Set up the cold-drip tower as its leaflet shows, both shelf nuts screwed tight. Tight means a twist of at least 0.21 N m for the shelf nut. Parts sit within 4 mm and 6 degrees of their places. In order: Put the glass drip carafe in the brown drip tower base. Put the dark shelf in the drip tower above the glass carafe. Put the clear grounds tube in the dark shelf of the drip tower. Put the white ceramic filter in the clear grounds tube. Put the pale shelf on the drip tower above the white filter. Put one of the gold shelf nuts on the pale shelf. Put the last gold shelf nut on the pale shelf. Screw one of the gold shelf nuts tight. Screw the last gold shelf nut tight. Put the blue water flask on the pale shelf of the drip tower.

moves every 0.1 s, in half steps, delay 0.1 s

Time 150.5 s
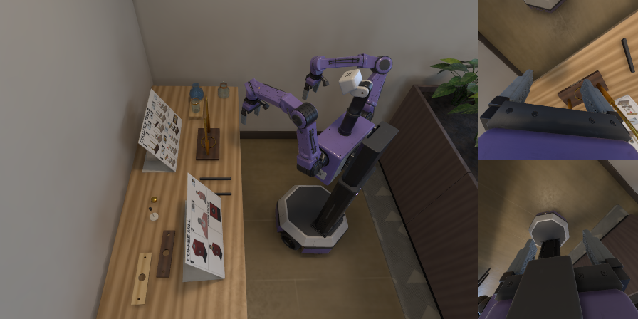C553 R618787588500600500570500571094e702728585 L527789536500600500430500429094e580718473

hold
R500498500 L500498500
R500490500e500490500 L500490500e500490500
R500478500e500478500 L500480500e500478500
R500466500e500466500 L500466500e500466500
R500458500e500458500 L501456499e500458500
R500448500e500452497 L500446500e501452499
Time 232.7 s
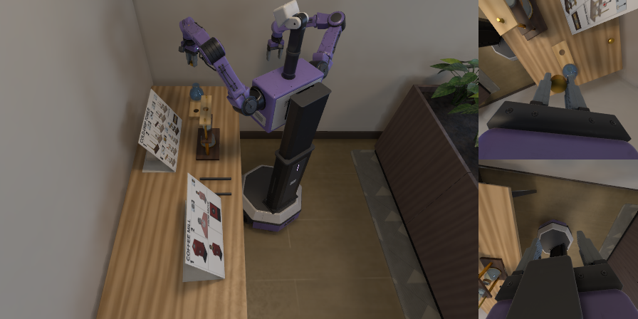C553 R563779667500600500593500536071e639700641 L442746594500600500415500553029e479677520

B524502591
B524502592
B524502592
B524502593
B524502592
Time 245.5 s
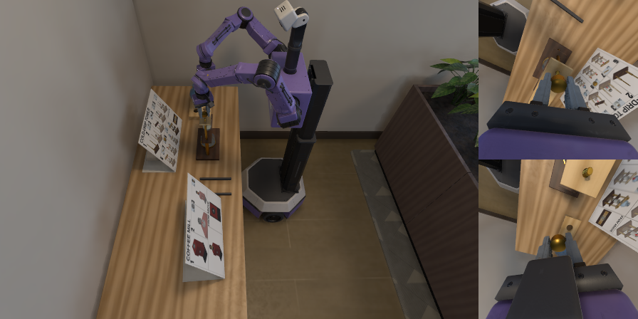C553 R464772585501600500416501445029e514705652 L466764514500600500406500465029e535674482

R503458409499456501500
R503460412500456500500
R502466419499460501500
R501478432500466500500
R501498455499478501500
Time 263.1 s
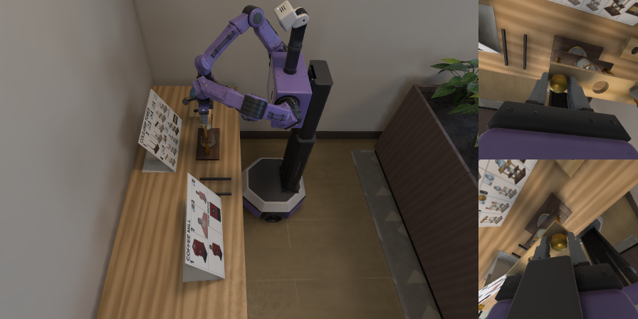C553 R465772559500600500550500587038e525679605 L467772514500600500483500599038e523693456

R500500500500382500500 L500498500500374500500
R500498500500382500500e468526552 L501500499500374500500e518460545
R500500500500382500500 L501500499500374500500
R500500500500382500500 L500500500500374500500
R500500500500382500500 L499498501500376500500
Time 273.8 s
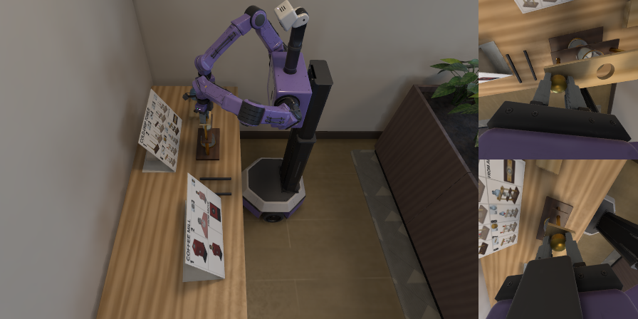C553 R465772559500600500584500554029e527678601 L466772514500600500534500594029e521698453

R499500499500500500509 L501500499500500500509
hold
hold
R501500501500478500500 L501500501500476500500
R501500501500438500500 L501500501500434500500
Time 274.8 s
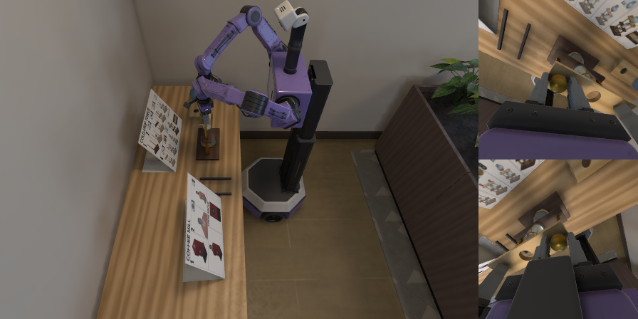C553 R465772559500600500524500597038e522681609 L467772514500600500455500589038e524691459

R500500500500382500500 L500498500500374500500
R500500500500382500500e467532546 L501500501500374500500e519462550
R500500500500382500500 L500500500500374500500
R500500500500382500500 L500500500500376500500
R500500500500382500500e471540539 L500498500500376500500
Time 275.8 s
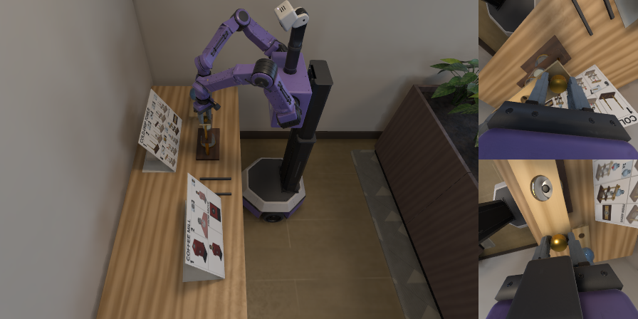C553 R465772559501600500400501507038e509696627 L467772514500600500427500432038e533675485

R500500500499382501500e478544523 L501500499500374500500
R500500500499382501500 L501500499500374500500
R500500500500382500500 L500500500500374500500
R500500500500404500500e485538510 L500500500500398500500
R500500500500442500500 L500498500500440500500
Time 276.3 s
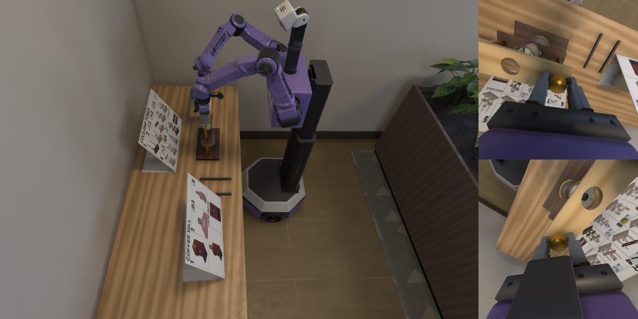C553 R465772559501600500441500419038e504706632 L467772514500600500525500403038e537673500

hold
hold
R501500499500500500484 L500500500500500500484
hold
hold
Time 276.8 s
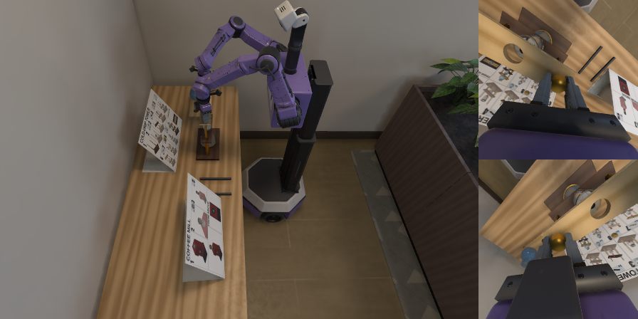C553 R465772559501600500456501410029e503709633 L467772514500600500541500409029e538674504

hold
R499500499500522500500 L500502500500524500500
R499500499500562500490 L500502500500566500490
R499500499500598500500e514464488 L501502499500602500500
R499500499500614500500 L500502500500622500500
R499500499500618500500 L500502500501626499500
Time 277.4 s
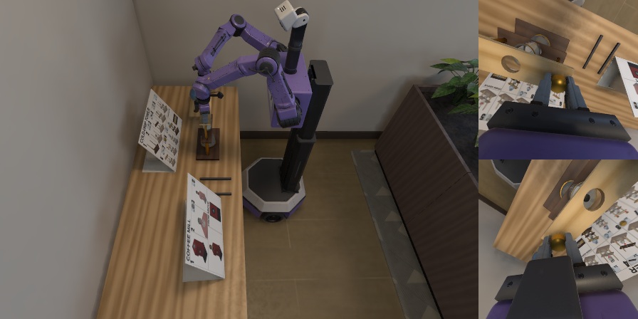C553 R465772559501600500431500428029e504706632 L467772514499600500511500401029e537673499

R499500499500620500500e521458478 L500502500501628499500
R499500499500620500500 L500502500501626499500
R499500499500618500500 L500502500501626499500
R499500499500618500500e523458470 L500502500501626499500
R500500497501618499500 L501502501501628499500
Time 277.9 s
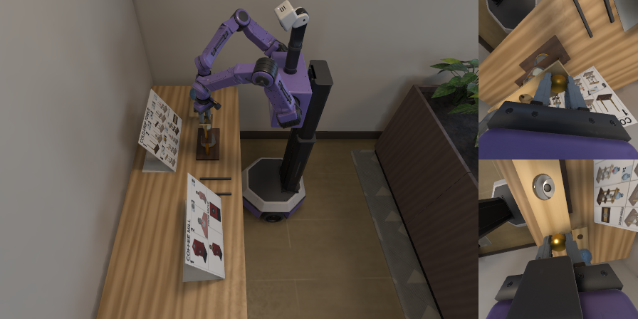C553 R465772559500600499401500511029e509696628 L467772514499600500424500435029e533675484

R501500499501620499500e524462465 L501502501501628499500
R501500499501618499500 L501502501501626499500
R500500497500618500500 L501502501501626499500e475542433
R500500497500618500500 L501502501501626499500
R500500497500620500500e530470454 L501502501501626499500
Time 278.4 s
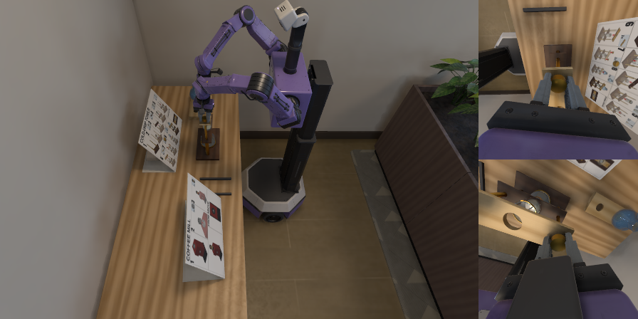C553 R465772559500600499449501586029e515687620 L466772514499600500404500527029e528681470

R500502497500620500500 L501502501501628499500
R500502497500618500500 L501502501501628499500
R500502497500618500500 L503502500500626497500
R500502497500618500500e532482448 L503502500500626500500
R500502497500618500500 L503502500500626500500
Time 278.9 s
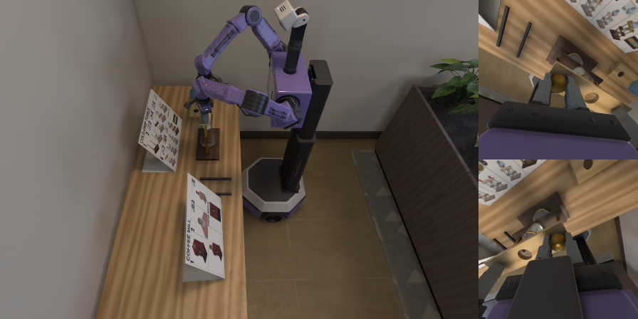C553 R465772559500600499537501593029e522681609 L466772514500600500469500595029e523691458

R500500497501596501500 L503502500500604500500
R500500497501558501500 L503502500500562500500
hold
hold
R500500497500500500500
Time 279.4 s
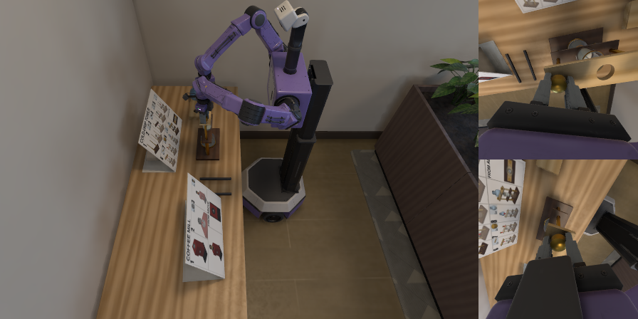C553 R465772559499600500585500553029e527679601 L466772514499600500533500594029e521698453

hold
R500500497500498500514 L501502499499500499515
R500500497500498500509 L501502499499500499509
L501500499
hold
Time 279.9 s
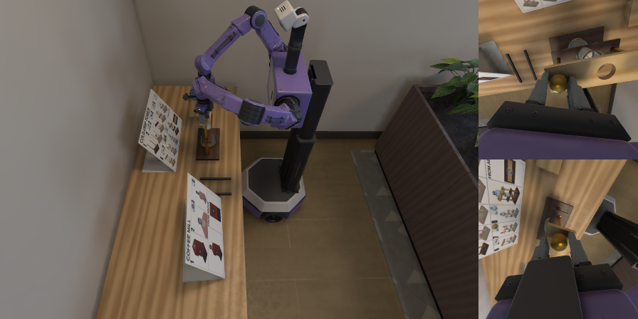C553 R465772559499600500585501553038e527679601 L467772514500600499533501594038e521698454

R501502501500478500500 L501498501500476500500e500498500
R501500501500438500500 L501498501500436500500
R501500501500402500500e470512549 L499500501501398501500
R500500500500386500500 L499500501500380500500
R499500501500382500500 L499500501500374500500
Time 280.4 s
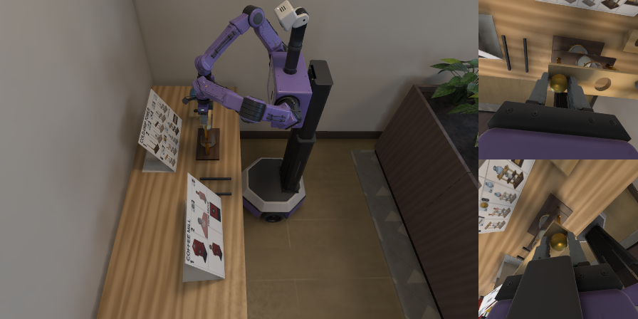C553 R465772559500600500557500582038e525679605 L467772514500600500493500600038e522695455

R500500500500382500500 L500498500500374500500
R500500500500382500500e466528551 L501500499500374500500
R501500499500382500500 L501500499500374500500
R500500500500382500500 L500500500500374500500
R499500501500382500500e467536543 L499498501500374500500
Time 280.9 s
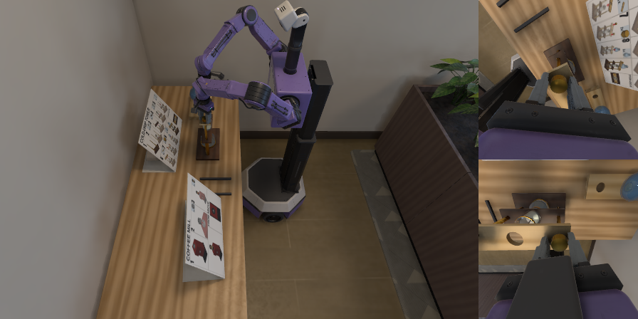C553 R465772559500600499470500595038e517685616 L467772514500600500413500550038e526685465

R500500503500382500500 L500498500500376500500
R501500501500382500500 L500498500499376499500
R500500500500382500500e473540535 L501500499499376499500e519472562
R501500499500382500500 L500500500500374500500
R500500500500382500500 L500500500500374500500
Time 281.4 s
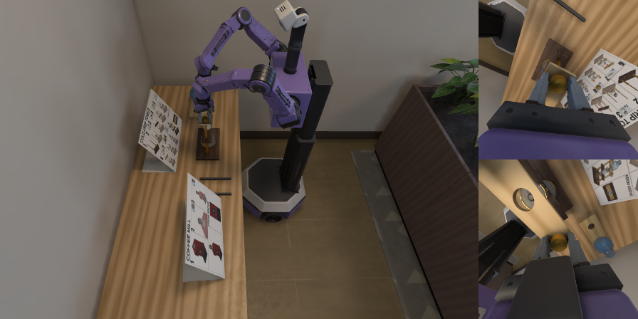C553 R465772559500600500409501542038e511693625 L467772514500600500406500465038e531677478

R500500500500382500500e475544526 L500500500500374500500
R500500500500382500500 L500500500500374500500
R500500500500382500500 L500500500500376500500
R500500500500382500500e481546520 L500500500500376500500
R500500500499382501500 L501498499499376499500
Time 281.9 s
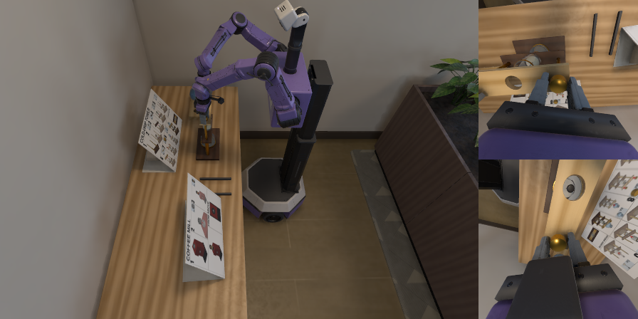C553 R465772559501600500416501446038e506702631 L467772514500600500486500401038e535673494

R500500500499404501500 L501498499500398500500
R499500501500442500500 L500498500500438500500
hold
R501500499
R501500499500500500478 L500502500500502500478
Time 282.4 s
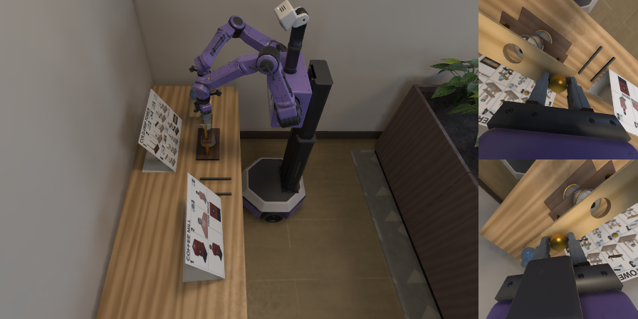C553 R465772559501600500456501410038e503709633 L467772514500600500542500409038e538673504

hold
hold
hold
R499500499500524500500 L501500499500524500500
R499500499500562500500e508480494 L501500499500564500500
R500500497501596501500 L501500499500602500500
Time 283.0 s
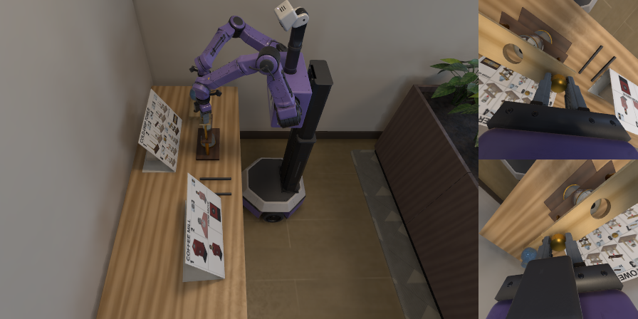C553 R465772559501600500453501412029e503709633 L466772514500600500538500408029e537673503

R500500497501614501500e517462485 L501500499500622500500
R500500497501620501500 L501500499500626500500
R500500497500622500500 L503500500499628499500
R500500497500620500500e522456477 L503500500499628499500
R500500497500620500500 L503500500500628497500
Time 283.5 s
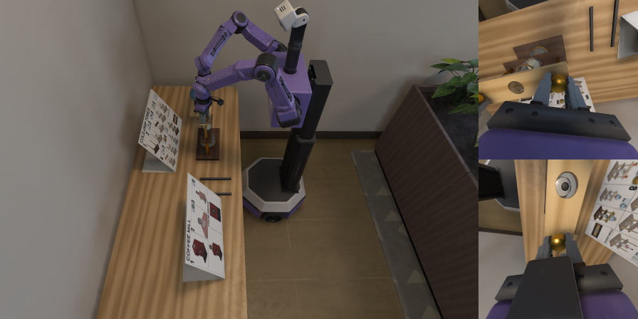C553 R465772559501600500403501474029e507700630 L466772514499600500455500411029e534674490

R500500497500620500500 L503500500501628499500
R500500497500622500500e526460469 L503500500501628499500
R500500497500622500500 L503500500501628499500
R500500497500620500500 L503500500501626499500
R500500497500620500500e528464458 L503500500501626499500
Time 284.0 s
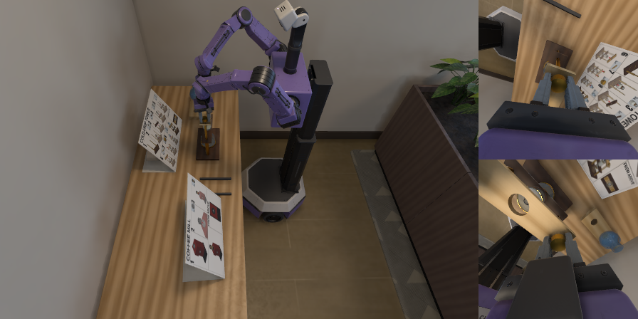C553 R465772559500600499421501561029e512691624 L467772514500600500401499488029e530678475

R500500497500620500500 L503500500501626499500
R500500497500622500500 L501500499501628499500e475548438
R500500497500622500500 L501500499501628499500
R500500497500620500500e531474450 L501500499500628497500
R500500497500620500500 L501500499500628497500
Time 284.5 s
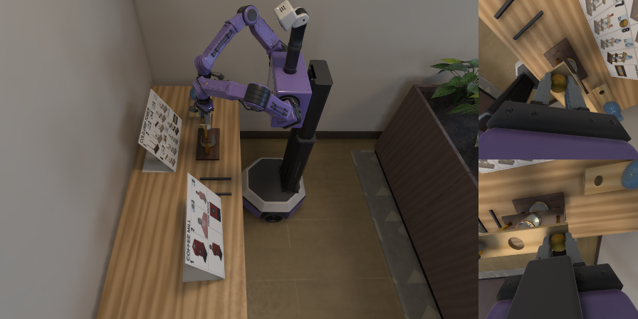C553 R465772559500600499501501600029e519683614 L467772514500600500435500576029e525687462

R500500497501620501500 L501500499501626499500
R500500497501622501500e532484445 L500500500501626499500
R499500499500602500500 L501500499500606500500
R499500499500568500500 L500500500500570500500
R499500499500536500500 L500502500500536500500
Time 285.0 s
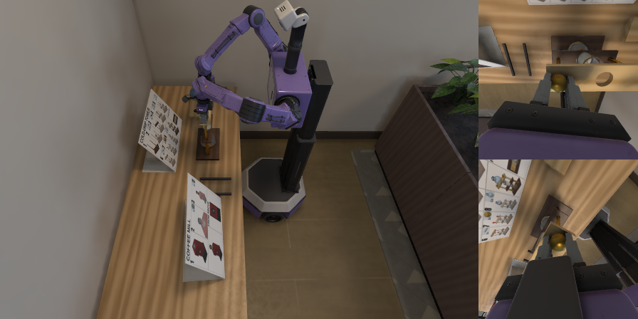C553 R465772559499600500573500568030e526679603 L467772514500600500516500599030e521697454

R499500499500520500500 L500502500500520500500
R499500499500514500500
L500502500500508500500
hold
hold
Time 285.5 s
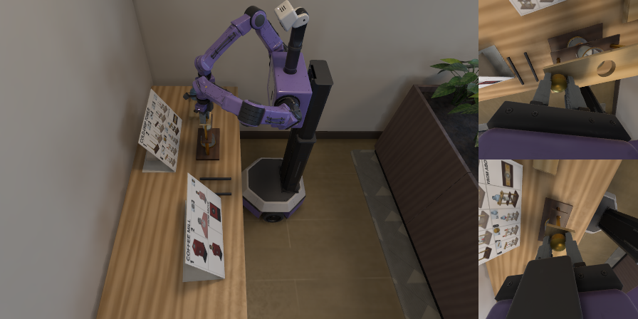C553 R465772559500600500588500547029e527679600 L467772514500600500539500592029e521698453

L500502500500502500517
hold
hold
L499500499500502500500
R499500499500502500517 L499498499
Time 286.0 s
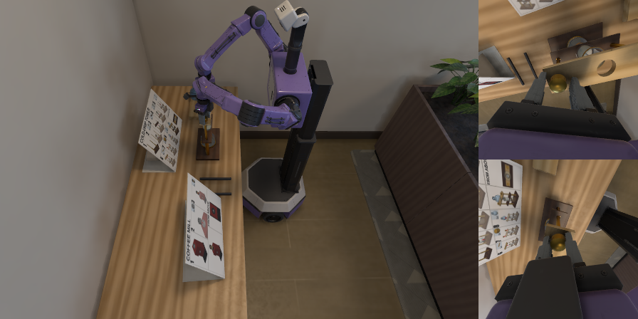C553 R465772559500600500588500547029e527679600 L467773514500600500540500592046e521699453

L500488500
R500498500 L500474497
R501488501 L497452483500494500500
R500472506 L492434465500488500500e524488484
R494452524 L487426438500478500500
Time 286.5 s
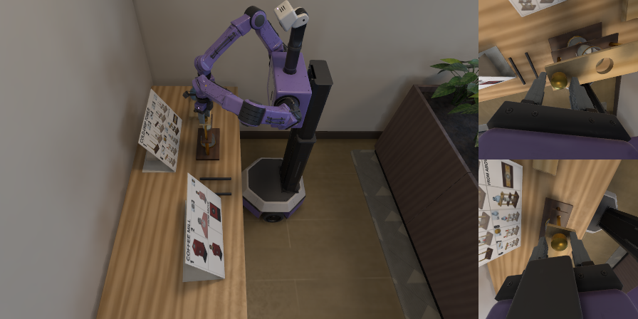C553 R465772559500600500589500546046e527679600 L467770514500600500541500591046e522697452

R485444551499500501524 L480430416500472500500
R474456586 L476442406500468500500
R465480613 L475454410499472499500
R460508624 L479470431499478499500
R459528626501498499500e478514564 L486484454499486499500
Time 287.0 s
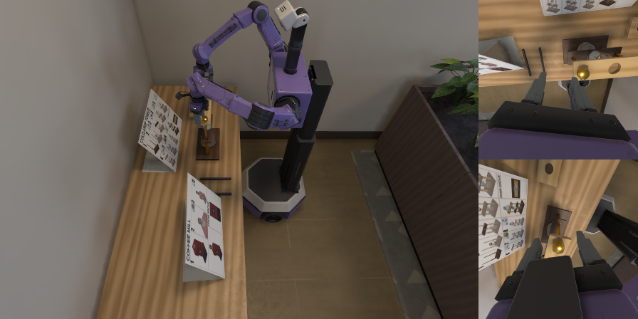C553 R462763569499600500589501546070e530675609 L463755498499600501523500597046e530696446

R458544620e471522560 L492494473
R458554617e468526558
R460564613e465530552
R462572610
R464578606
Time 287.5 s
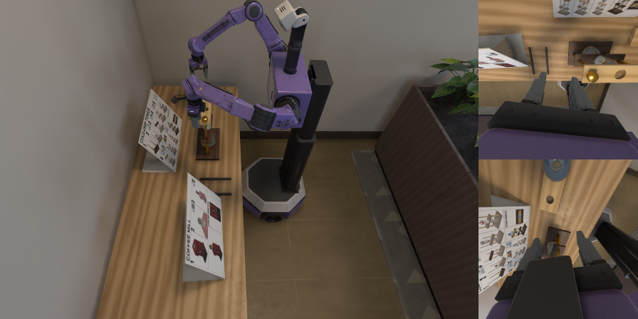C553 R452772599500600500588500547070e524680623 L460752490500600500515500599046e531696445

R462582602
R463586597
R463588595 L500500500500498500500
R466586589
R468582577e464564538
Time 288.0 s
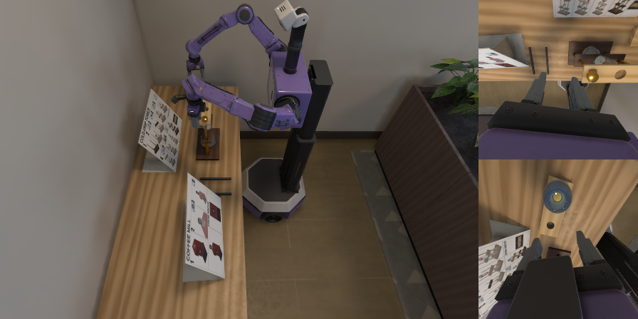C553 R445788620500600500588500547070e514691632 L460752490500600500515500599046e531696445

R478564559e474552531
R484544537
R492520517
R497508506
hold
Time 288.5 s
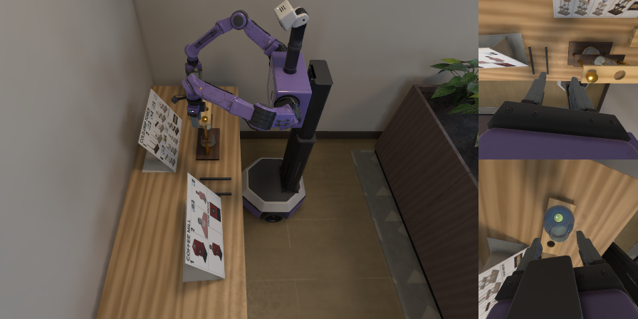C553 R439803634500600500588500547070e509701638 L460752490500600500514500599046e531696445

hold
hold
R501508499
R503520497
R504536496
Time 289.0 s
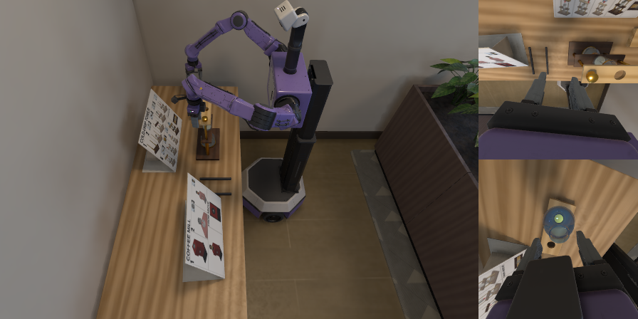C553 R439804634500600500588500547070e509701638 L460752490500600500514500599046e531696445

R504548496
R503552497
R501550499
R501536499
R501524499
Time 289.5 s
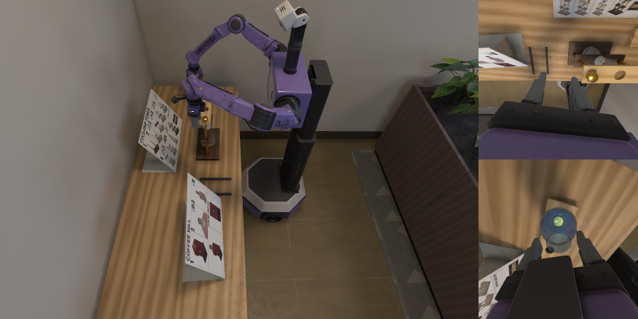C553 R440815633500600500588500547070e506706637 L460752490500600500514500599046e531696445

R500512500
R500508500
hold
hold
R500500500
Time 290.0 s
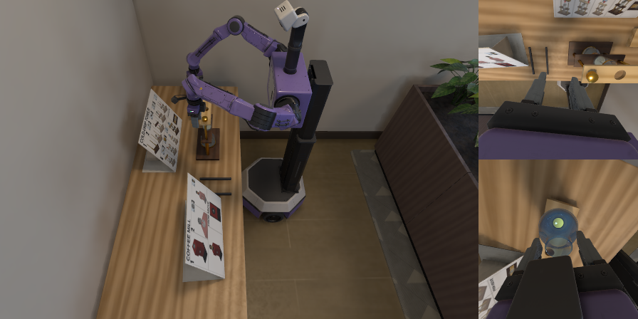C553 R440817633500600500588500547070e504708637 L460752490500600500514500599046e531696445

R500500500500500500465
hold
hold
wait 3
R500488500
R500474500
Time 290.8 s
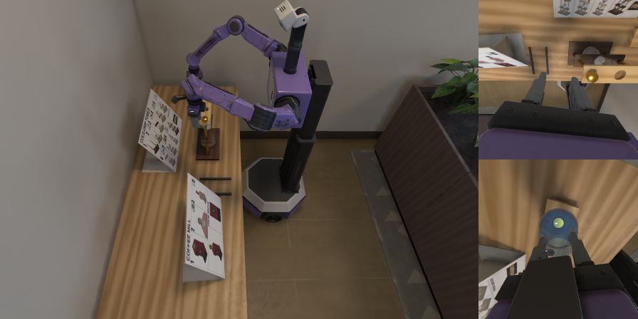C553 R440817633500600500588500547046e504708637 L460752490500600500514500599046e531696445

R500450497500498500500
R500430492500496500500
R496408475500490500500
R494398456500482500500e527454492
R493392441500478500500
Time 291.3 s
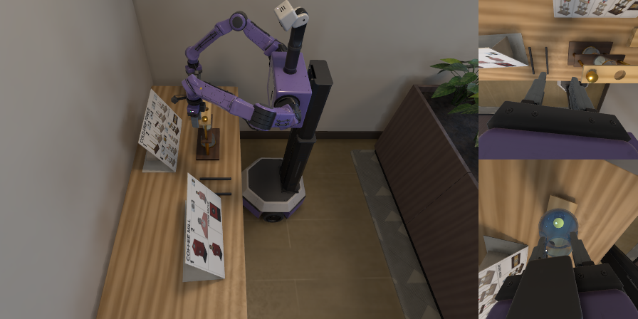C553 R439804631500600500586500550046e508702636 L460752490500600500514500599046e531696445

R494392431500476500500
R496394425500474500500
R498396421500474500500
R502400419500474500500
R504402414500476500500
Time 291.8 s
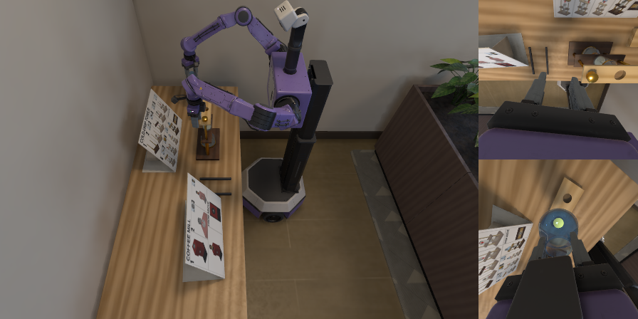C553 R438783617500600500576500565046e513692631 L460752490500600500514500599046e531696445

R507404411500476500500e516474471
R511408409500474500500e515476470
R516412408499474499500
R518416405499474499500
R522420400500476500500
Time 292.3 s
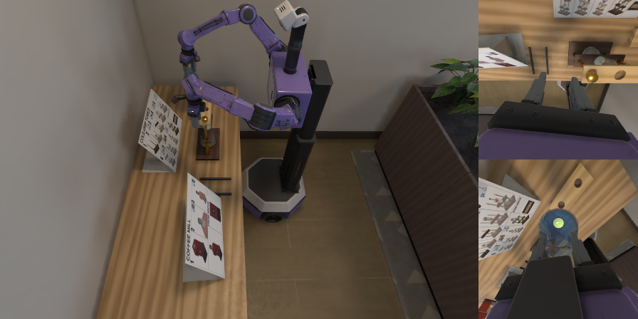C553 R440760595500600500561500579046e517686624 L460752490500600500514500599046e531696445

R527424399500476500500
R531430397499476501500
R535436396499474501500
R541442393500474500500e511492456
R545448391500474500500
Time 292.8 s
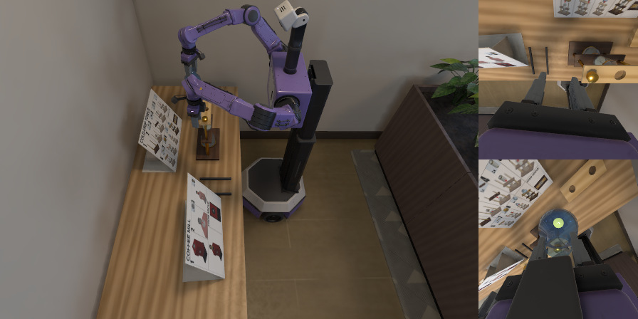C553 R447744572499600500544500590046e520682613 L460752490500600500514500599046e531696445

R550458391499476499500
R555466389499476499500
R560476392500476500500
R561484398500476500500
R555496415500480500500
